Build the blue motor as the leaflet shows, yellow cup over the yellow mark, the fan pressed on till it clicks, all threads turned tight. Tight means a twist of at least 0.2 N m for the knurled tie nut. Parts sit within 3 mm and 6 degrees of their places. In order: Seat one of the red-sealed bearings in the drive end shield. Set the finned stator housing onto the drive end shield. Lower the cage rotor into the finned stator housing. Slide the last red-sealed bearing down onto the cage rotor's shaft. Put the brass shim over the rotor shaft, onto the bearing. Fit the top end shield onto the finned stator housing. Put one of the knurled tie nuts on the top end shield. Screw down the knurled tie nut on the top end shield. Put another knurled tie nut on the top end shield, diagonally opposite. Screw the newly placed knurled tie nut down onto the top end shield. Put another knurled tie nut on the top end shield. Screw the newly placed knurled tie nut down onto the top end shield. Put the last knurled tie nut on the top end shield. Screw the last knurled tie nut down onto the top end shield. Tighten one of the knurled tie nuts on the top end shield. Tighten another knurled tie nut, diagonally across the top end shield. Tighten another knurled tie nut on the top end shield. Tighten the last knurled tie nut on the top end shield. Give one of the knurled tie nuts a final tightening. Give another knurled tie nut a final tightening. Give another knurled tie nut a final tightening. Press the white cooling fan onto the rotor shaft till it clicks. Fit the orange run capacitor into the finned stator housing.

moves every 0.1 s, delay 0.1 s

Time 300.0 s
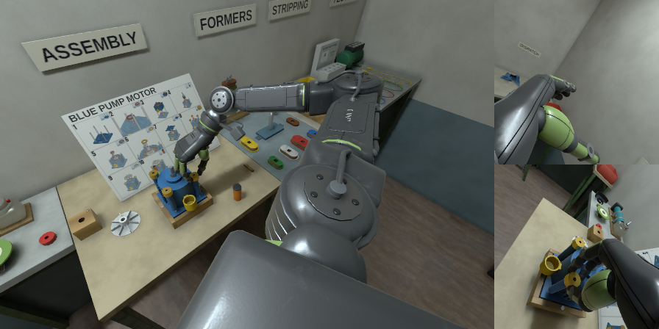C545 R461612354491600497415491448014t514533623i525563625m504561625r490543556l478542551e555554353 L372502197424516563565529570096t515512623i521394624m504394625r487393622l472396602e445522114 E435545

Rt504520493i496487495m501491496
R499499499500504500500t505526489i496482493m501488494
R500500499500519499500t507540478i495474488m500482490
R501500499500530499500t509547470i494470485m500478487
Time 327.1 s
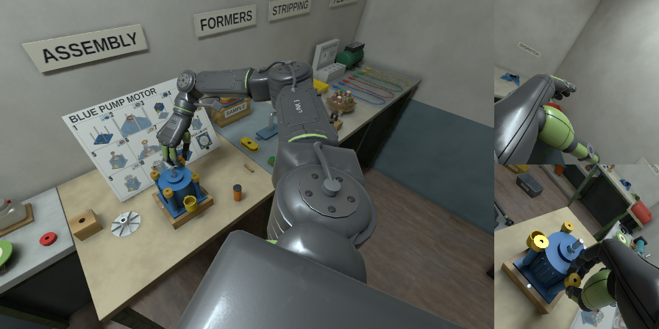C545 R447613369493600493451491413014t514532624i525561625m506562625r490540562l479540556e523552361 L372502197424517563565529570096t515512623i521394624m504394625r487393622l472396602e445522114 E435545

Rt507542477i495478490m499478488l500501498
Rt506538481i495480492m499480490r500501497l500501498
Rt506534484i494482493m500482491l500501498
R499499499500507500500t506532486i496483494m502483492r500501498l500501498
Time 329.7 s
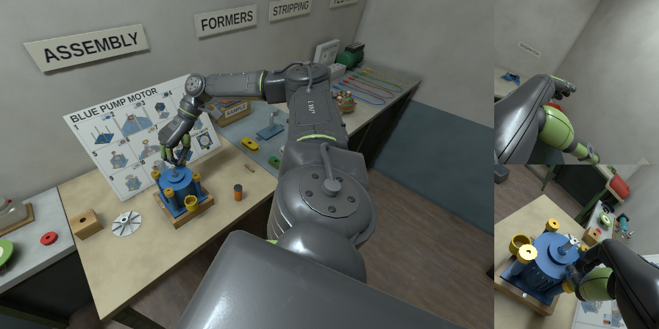C545 R447612368491600495429490430000t532558613i523557624m505555623r490543556l478542551e532552360 L373502197424517563565529570096t515512623i521394624m504394625r487393622l472396602e446523114 E435545

R505494503t500498499i499501500m500501500
R505490502t500496500i499503500m500502500
R504487501t500494501i499503500m500503499
R503488501t493480508i500510499m500511499r500500503l501498502
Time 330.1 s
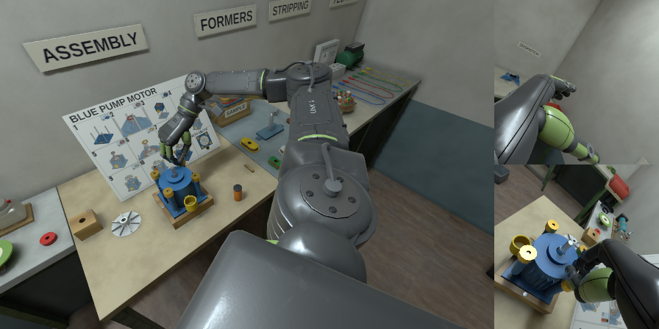C545 R447610368492600495429490430000t533555613i522561625m505560625r490543556l478542551e532552360 L373502197424517563565529570096t515512623i521394624m504394625r487393622l472396602e446523114 E435545

R501492500t488476510i501509500m501511500r500499504l501497503
R499495499500500501500t487477509m501509501r500498507l501498506
Rt490484505r500499504l500500504
Rt493491502m500500501r500500504l500500503
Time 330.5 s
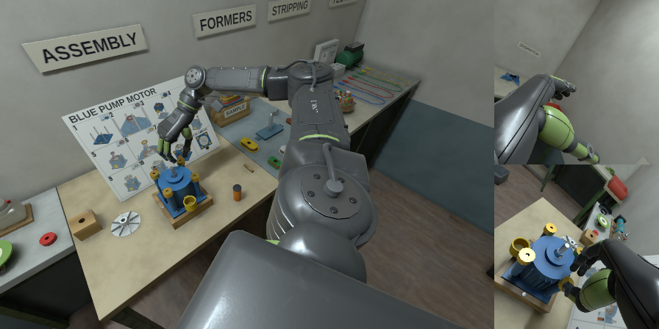C545 R447607369491599495429490430024t521531623i523570625m506570624r490541561l479539556e533552360 L372502197424517563565529570096t515512623i521394624m504394625r487393622l472396602e445522114 E435545

R501499499t496495501r500500502l500500502
Rr500500502
Rt499498500r500500502l500500502
hold
Rr500499501
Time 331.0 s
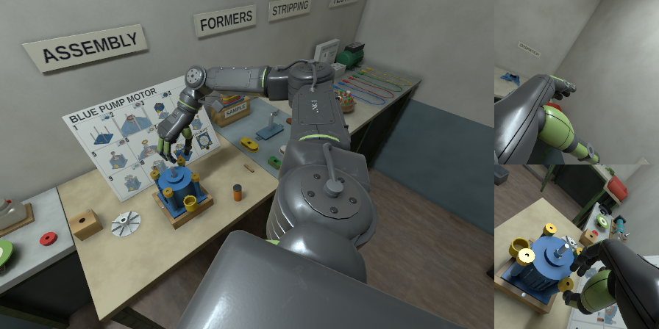C545 R447607369491599495429490430031t516524624i523570625m506570625r490541565l478539559e533552360 L372502197424517563565529570096t515512623i521394624m504394625r487393622l472396602e445522114 E435545

R501499500500499500500r500499501e498495500
R501501500500496500500l501500500
R500504499500492500500
R500509499500487499500
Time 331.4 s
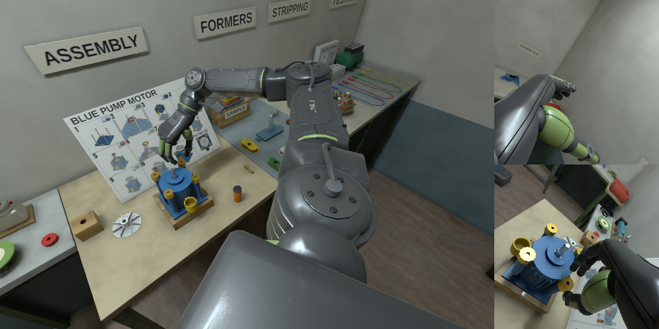C545 R447609369491599495432490427032t515523624i523570625m506570625r490540566l479539559e532552360 L372504197424516563565530570096t515512623i521394624m504394625r487393622l472396602e445523114 E435545

R500509499501484499500
R500507499501486500500
R501505499500490500500
R501502499500494500500
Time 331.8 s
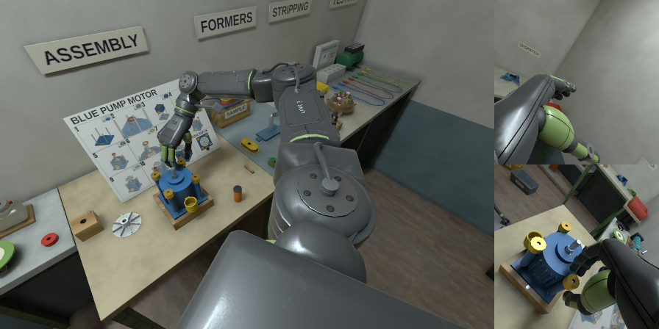C545 R447613369493600494449491415032t515523624i523570625m506570625r490540566l479539559e525553361 L372504197424517563565529570096t515512623i521394624m504394625r487393622l472396602e445523114 E435545

hold
R501499499500500500500
hold
hold
hold
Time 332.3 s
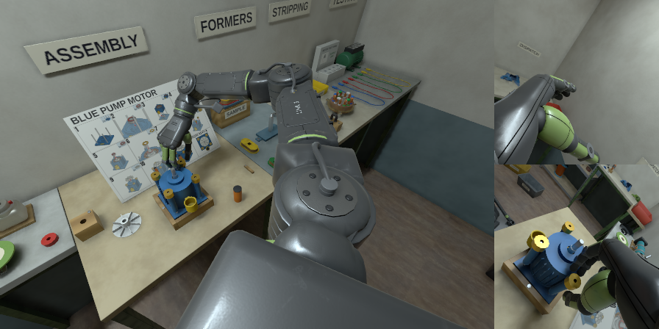C545 R447614369493600493451491413032t515523624i523570625m506570625r490540566l479539559e523553361 L372504197424517563565529570096t515512623i521394624m504394625r487393622l472396602e445523114 E435545

Rt500512500i501490501m500489500
hold
Rt500508500i500492500m500496500
Rt501515495i499495497m500493496r500500499l500500499
Rt504534484i497486493m499484491r500500497l500500498
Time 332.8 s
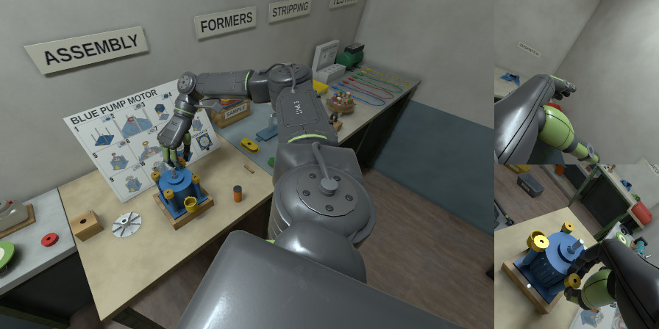C545 R447614369493600493451491413018t515530625i524563626m506563626r490540566l479539559e523553361 L372504197424517563565529570096t515512623i521394624m504394625r487393622l472396602e445523114 E435545

Rt505537481i497484492m499482490l501500497
Rt505537481i497483493m499481490r500500497
Rt505538479i497481492m499480489r500500497l501501497
Rt506542475i496478491m499477488
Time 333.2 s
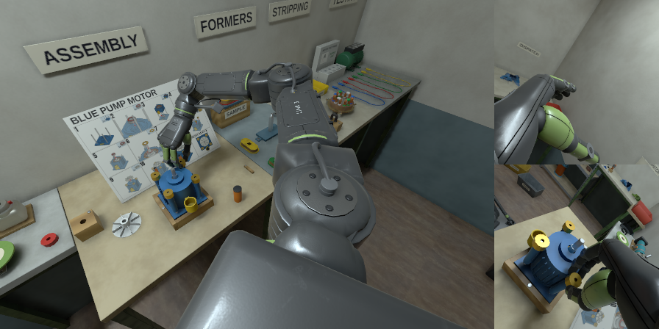C545 R447614369493600493451491413015t515533624i524563624m505563625r490540563l479539556e523553361 L372504197424517563565529570096t515512623i521394624m504394625r487393622l472396602e445523114 E435545

Rt508546470i496476489m501475486r500500497l500500498
Rt508547468i496473487r500500497l500500498
Rm499475485l500500498
R500497498500504500500r500501497l500501498
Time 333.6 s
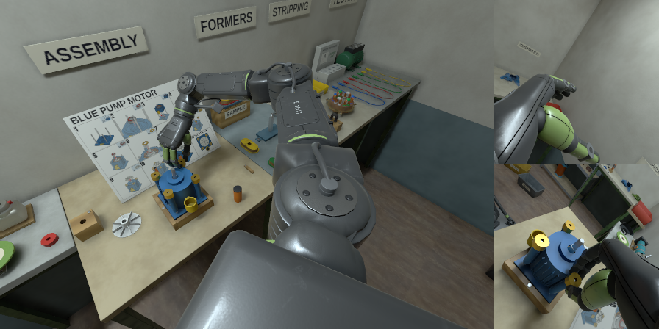C545 R448614369493600493451491413015t515533623i521564625m504562625r490540560l479540554e523553361 L372504197424517563565529570096t515512623i521394624m504394625r487393622l472396602e445523114 E435545

R500497498500512500500
R500497497500517500500
R500497497500519500500t508546469i495474488r500501499l500501499
R499497498500515501500t509545470i495475489m501475486
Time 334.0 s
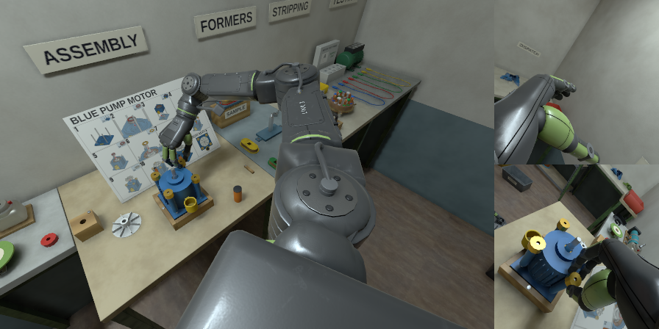C545 R448614369493600494439491421013t513534623i524563624m504562624r490541557l479541552e528553360 L372504197424517563565529570096t515512623i521394624m504394625r487393622l472396602e445523113 E435545

Rt510544472i495477490r499501499
R499497498500502500500t510542474i492481491m500477487r499501499
Rt509538479i490487494m501479489r499502499
Rt509534482i490488494m500482491
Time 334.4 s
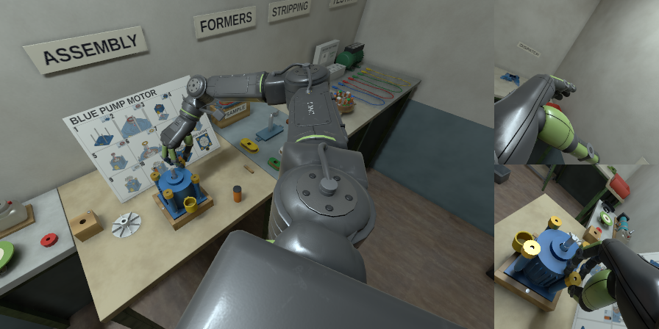C545 R447614369492600495429490430011t513535623i531559624m505562625r490542556l478541551e532553360 L372504197424517563565530570096t515512623i521394624m504394625r487393622l472396602e445523113 E435545

Rt519533482i492484493
Rt523533482m505484492
Ri494481492
R499497498t512530483m503485492
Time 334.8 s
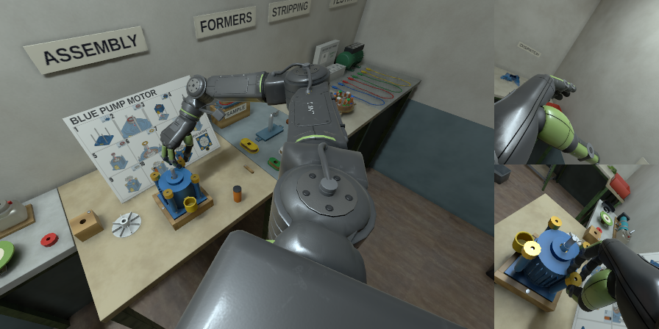C545 R447614369492600495429490430011t523536623i526561624m503561624r489543556l478542551e531553360 L372504197424517563565529570096t515512623i521394624m504394625r487393622l472396602e445523113 E435545

Rt502511491m501490494
Rt496506496i498485493m501494497
Rt494505497
Rt494504498i499486493
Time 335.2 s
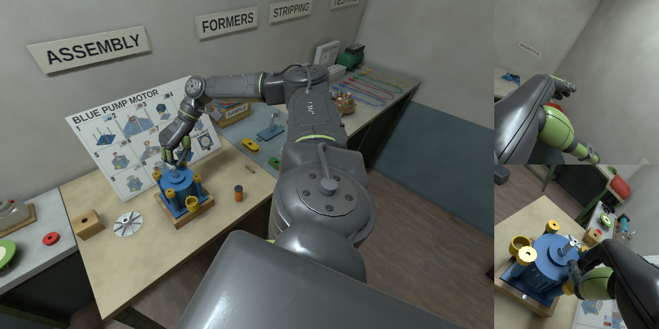C545 R447614368492600494429490430000t534564607i521555622m506554621r489543556l478542551e532553361 L373504197425517563565529570096t515512623i521394624m504394625r487393622l472396602e446523114 E435545

Rt495504498
hold
hold
R507496505t498502499i500492497m500497499
R507494505t501499500i500501500m500499500
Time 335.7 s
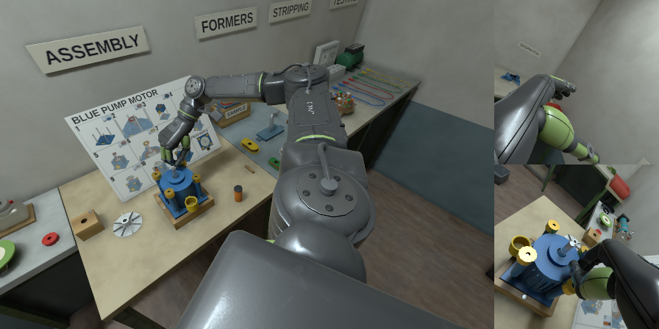C545 R447613368492600494429490430000t532565607i521556623m506555623r489543556l478542551e532553361 L373504197424517563565529570096t515512623i521394624m504394625r487393622l472396602e446523114 E435545

R506490505t501496501i499503500m500501500
R505488504t500494501i499504499m500502498
R504490502500500500500t496481509i500512501m500508499r500499502l500499502
R501492500t494472514i501511502m500510501r501496503l500499504
